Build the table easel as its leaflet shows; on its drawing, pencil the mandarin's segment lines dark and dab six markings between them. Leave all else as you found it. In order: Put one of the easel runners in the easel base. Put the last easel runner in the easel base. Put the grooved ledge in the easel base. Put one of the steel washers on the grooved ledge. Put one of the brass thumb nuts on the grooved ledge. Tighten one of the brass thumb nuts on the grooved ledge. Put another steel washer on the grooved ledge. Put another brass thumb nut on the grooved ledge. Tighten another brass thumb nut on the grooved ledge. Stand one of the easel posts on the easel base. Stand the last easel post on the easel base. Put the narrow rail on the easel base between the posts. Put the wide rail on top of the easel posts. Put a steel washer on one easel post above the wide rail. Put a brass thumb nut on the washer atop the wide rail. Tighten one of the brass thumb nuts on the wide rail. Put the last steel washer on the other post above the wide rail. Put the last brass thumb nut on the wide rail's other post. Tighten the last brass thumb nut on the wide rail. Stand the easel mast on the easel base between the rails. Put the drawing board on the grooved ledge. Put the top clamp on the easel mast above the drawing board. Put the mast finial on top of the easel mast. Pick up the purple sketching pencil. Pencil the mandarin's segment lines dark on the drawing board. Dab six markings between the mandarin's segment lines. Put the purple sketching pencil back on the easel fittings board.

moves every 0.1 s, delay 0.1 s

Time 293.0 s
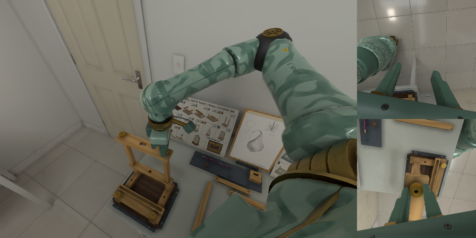C542 R488605324500600500483500402023e556527342 L372602239500600500429500571054e379550166 E465542

R501501500500556500500
R501501499499556500500e493484496
R500501499499557500500
R500501499499553500500
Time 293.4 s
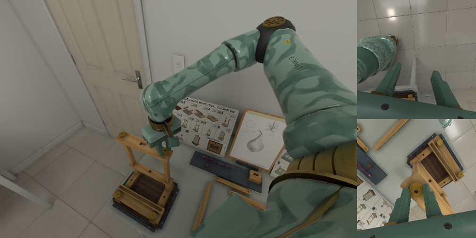C542 R488605324500600501416500446023e553521340 L372602239500600500429500571054e378550166 E465542

R501501499499533500500
R501501499500512500510
R501500499500502500508
R500500500
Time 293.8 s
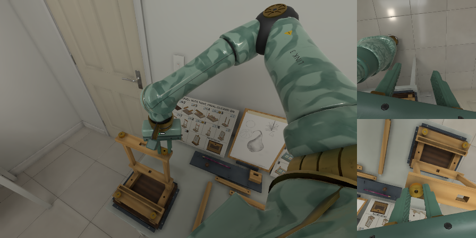C542 R489605324500600501400500494033e552517339 L372602239500600500429500571054e379550166 E465542

hold
R500500500500496500500
R500499500500477500500
R501499500500456500500
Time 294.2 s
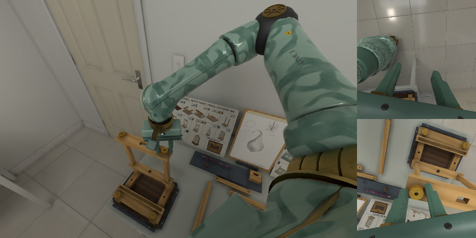C542 R488605324500600500400500492031e552517339 L372602239500600500429500571054e379550166 E465542

R501500500500446500500
R500500500500444500500
R500500500500443500500
R500500500500443500500
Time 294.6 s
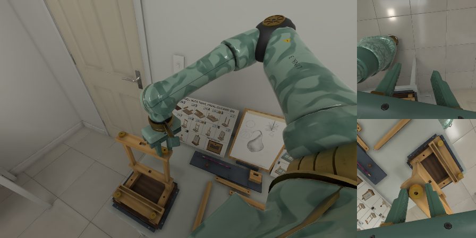C542 R489605324500600500430500429031e554523341 L372602239500600500429500571054e378550166 E465542

R500500500500444500500
R500499500500444500500
R501499500500444501500
R501500500500444501500
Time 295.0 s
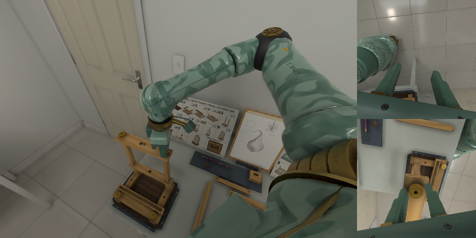C542 R488605324500600500506500400031e555528342 L372602239500600500429500571054e378550166 E465542

R501500500500444500500
R500500499500443500500
R500500499500443500500
R500500500501444500500
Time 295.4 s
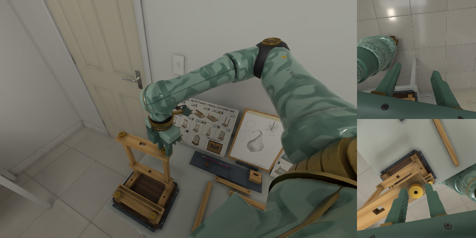C542 R489605324500600500577500437031e557534342 L372602239500600500429500571054e378550166 E465542

R500500501501444500500
R501500500500444500500
R501500500500444500500
R500500500500444501500
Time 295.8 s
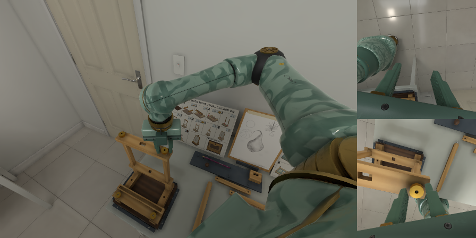C542 R489605324500600500599500514031e558539343 L372602239500600500429500571054e378550166 E465542

R500500500500443501500
R500499500500443500500
R500499500500444500500
R500500500500444500500
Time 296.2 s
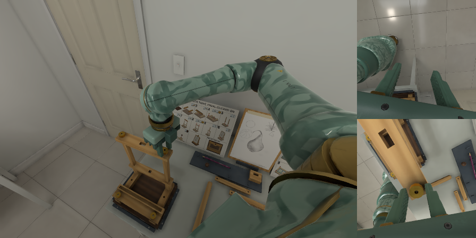C542 R489605324500600500556500583031e559544342 L372602239500600500429500571054e378550166 E465542

R501500500500444500500
R501500499500447500500
R500500499500466500500
R500500500500487500469
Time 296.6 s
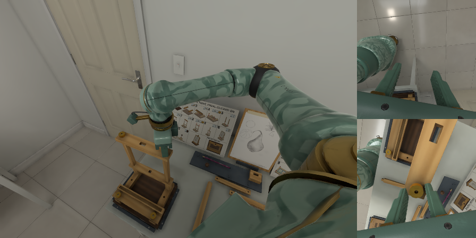C542 R489605324500600500479500598031e559548342 L372602239500600500429500571054e378550166 E465542

hold
hold
hold
hold
hold
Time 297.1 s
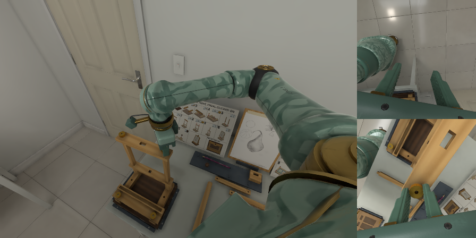C542 R488605324500600500468500595024e559549342 L372602239500600500429500571054e378550166 E465542

R500500499500523500500
R500500499500546500500
R500500499500556500500
R500500500500557500500
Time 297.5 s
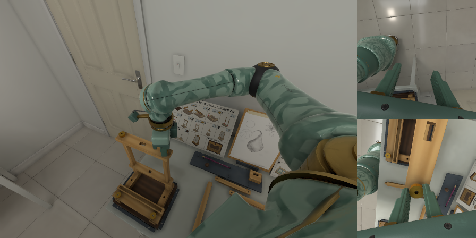C542 R488605324500600500510500599024e559547342 L372602239500600500429500571054e378550166 E465542

R500500500500557500500e500485501
R500500500500556500500
R500500499500556500500
R500500499500556500500
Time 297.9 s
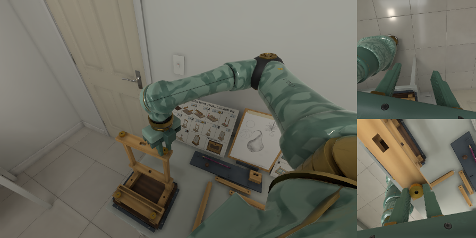C542 R488605324500600500580500560024e558542343 L372602239500600500429500571054e378550166 E465542

R500500500500556500500
R500500500500557500500
R500500500500557500500
R500500500500556500500
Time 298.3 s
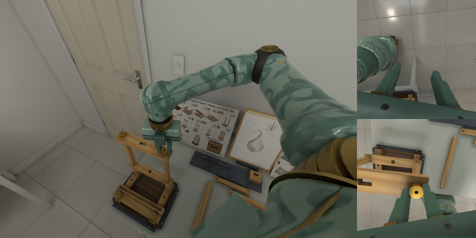C542 R488605324500600500598500481024e557537343 L372602239500600500429500571054e378550166 E465542

R501500500500556500500
R501500500501557500500
R500500499501557500500
R500500499500556500500
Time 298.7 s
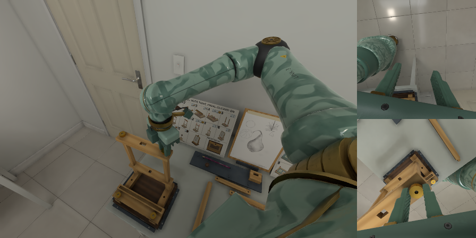C542 R489605324500600500552500415024e557532342 L372602239500600500429500571054e379550166 E465542

R500500500500556500500
R501500500500556500500
R501500500500556500500
R500500499500556500500
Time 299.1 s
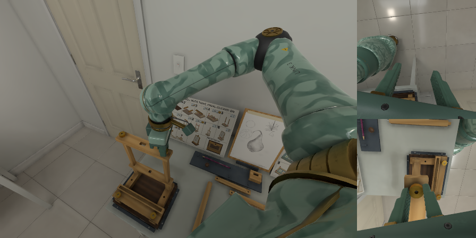C542 R489605324500600500473500404024e555528342 L372602239500600500429500571054e379550166 E465542

R500500499500556500500
R501500499500557500500
R501500499500557500500e494484496
R500500499500552500500
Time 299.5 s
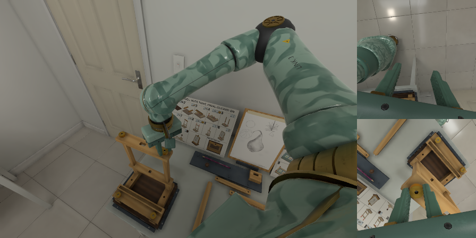C542 R489605324500600500410500456024e554522341 L372602239500600500429500571054e379550166 E465542

R500500500500533500500
R501500500500513500510
R501500500500502500507
hold
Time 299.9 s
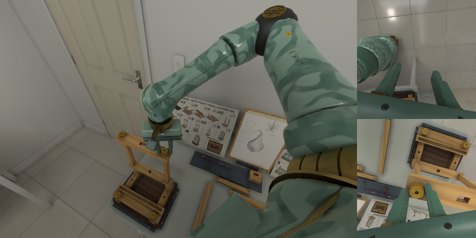C542 R489605324500600501400500494034e552518339 L372602239500600500429500571054e379550166 E465542

hold
R500499500500496500500
R500499500500477500500
R500500500500456500500
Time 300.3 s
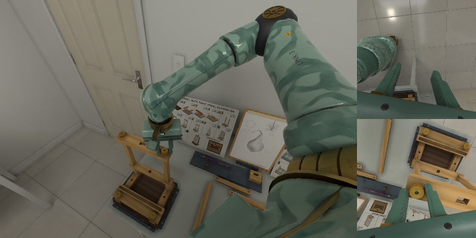C542 R489605324500600501401500488031e552518340 L372602239500600500429500571054e379550166 E465542

R501500500500446500500
R501500500500444500500
R500500500500444500500
R500500500500444500500
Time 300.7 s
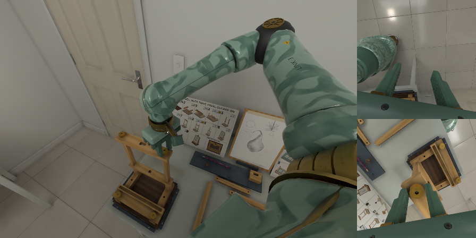C542 R489605324500600501438500421031e554523341 L372602239500600500429500571054e378550166 E465542

R500500500500444500500
R500500500500443500500
R500499500500443500500
R501499500500444500500
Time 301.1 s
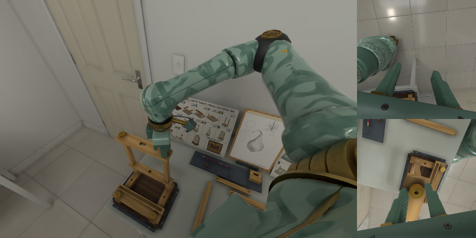C542 R488605324500600500516500401031e556529342 L372602239500600500429500571054e378550166 E465542

R501500500500444500500
R500500500500444500500
R500500500500444501500
R500500500500444501500
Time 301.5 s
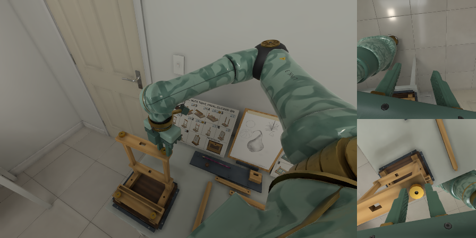C542 R488605324500600500584500445031e557534342 L372602239500600500429500571054e378550166 E465542

R501500500500444500500
R501500500500443500500
R500500500500443500500
R500500500501444500500
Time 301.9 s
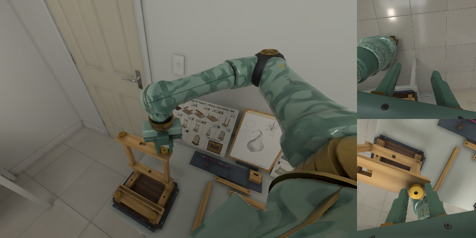C542 R489605324500600500597500525031e558539343 L372602239500600500429500571054e378550166 E465542

R500500500501444500500
R501499500500444500500e503507500
R501499500500444500500
R500500500500444500500
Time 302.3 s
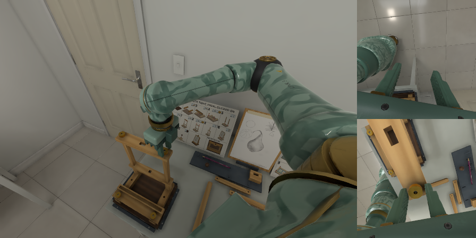C542 R489605324500600500548500588031e559543342 L372602239500600500429500571054e378550166 E465542

R500500499500443500500
R500500499500447500500
R500500500500467500500
R500500500500488500469
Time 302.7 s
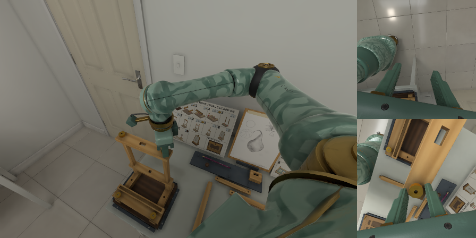C542 R489605324500600501472499596031e559548342 L372602239500600500429500571054e378550166 E465542

hold
hold
hold
hold
hold
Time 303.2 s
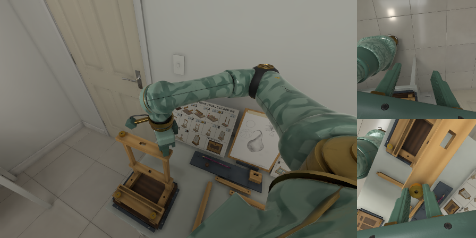C542 R488605324500600501468499595023e559548342 L372602239500600500429500571054e378550166 E465542

R501500500500524500500
R501500500500548500500
R500500500500558500500
R500500499500558501500
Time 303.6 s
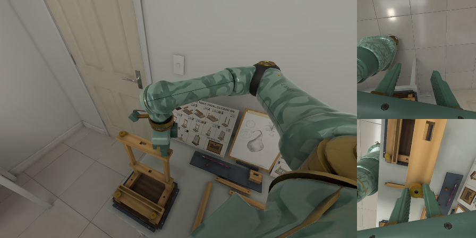C542 R489605324500600500512500599023e559546342 L372602239500600500429500571054e378550166 E465542

R500500499500559501500
R500500500500559500500
R500500500499559500500
R500500499500559500500
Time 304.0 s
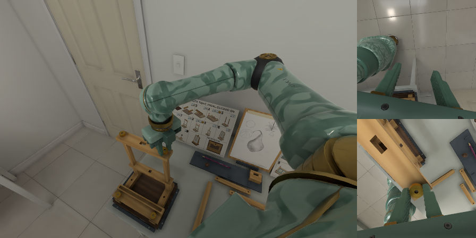C542 R488605324500600500583500555023e558542343 L372602239500600500429500571054e378550166 E465542

R500500499500558500500
R500500500500558501500
R500500500500559501500
R501500500500559500500
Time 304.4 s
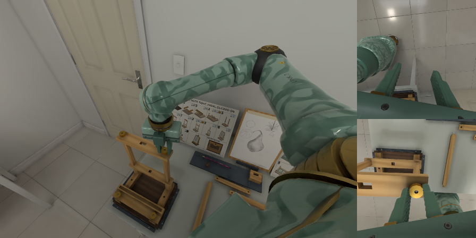C542 R489605324500600500596500473023e558537343 L372602239500600500429500571054e379550166 E465542

R501500500500559500500
R500500499500559500500e498486499
R500500499500559500500
R500500499500559500500
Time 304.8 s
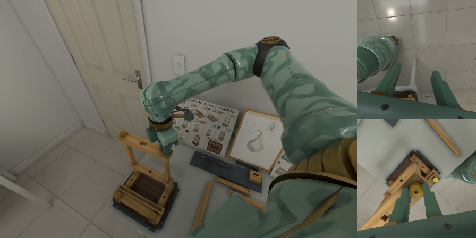C542 R488605324500600500541500409023e557532342 L372602239500600500429500571054e378551166 E465542

R501500500500559500500
R501500500500559500500
R501500499500559500500
R501500499500559500500
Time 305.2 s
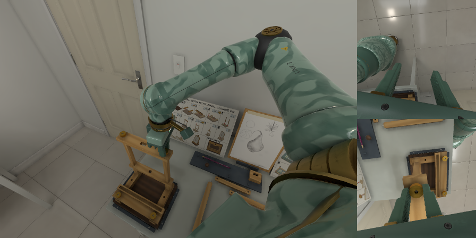C542 R488605324500600500458500409023e555527342 L372602239500600500429500571054e379550166 E465542

R500500499500559500500
R500500500500493500500
hold
hold
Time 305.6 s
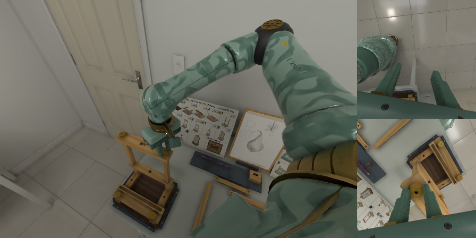C542 R488605324500600500433500425023e554524341 L372602239500600500429500571054e379550167 E465542

hold
hold
R500500499500516500500
R501500500500534500500
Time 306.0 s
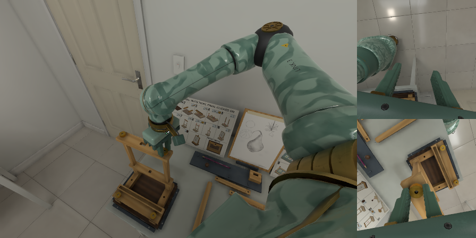C542 R488606324500600500434500425023e554525341 L372602239500600500429500571054e379550167 E465542

R501500500500543500500
R500500500500541500500
R500500500500527500500
R500499500500511500512
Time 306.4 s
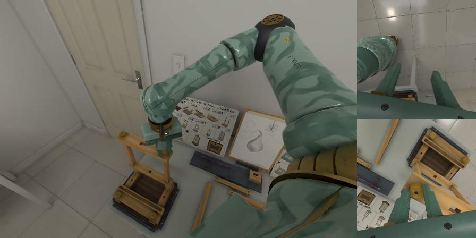C542 R488606324500600501404500471024e553521340 L372602239500600500429500571054e378550166 E465542

hold
hold
hold
R501498499
R504487500500498500500
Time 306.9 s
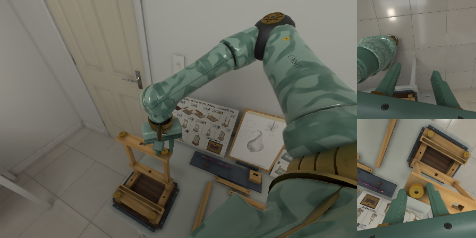C542 R488605324500600501403500475036e553521340 L372602239500600500429500571054e378550166 E465542

R510477501499495501500
R524488502496483503500
R538506503493471504500
R544521503492465506500
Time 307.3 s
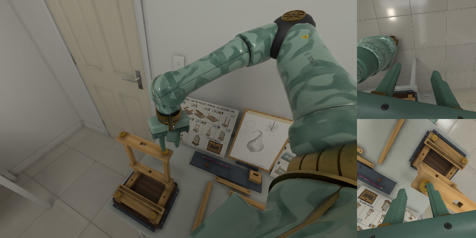C542 R496600325497600497409496459036e562520339 L372602239500600500429500571054e379550167 E465542

R542527503493464507500
R537532502493464508500
R532535501494464509500
R528539501495465511500
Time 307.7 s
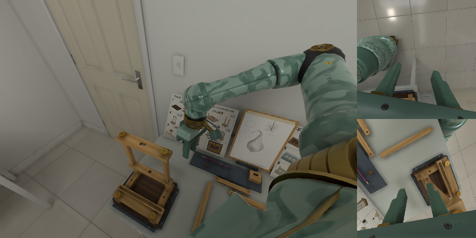C542 R512612326492598483443481420036e584534335 L372602239500600500429500571054e378550166 E465542

R524543501495465512500
R521544501496465514500
R518545501496465515500
R518545500497466516500
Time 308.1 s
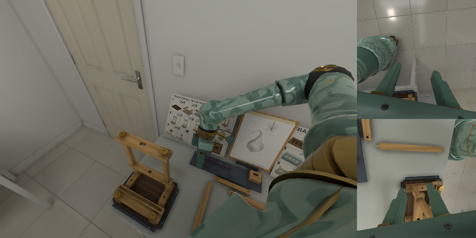C542 R522631326486594470493468405036e592544330 L372602239500600500429500571054e378550166 E465542

R518545500497466517500
R518544500498467519500
R518544500499468520500e491521502
R518545501499468521500
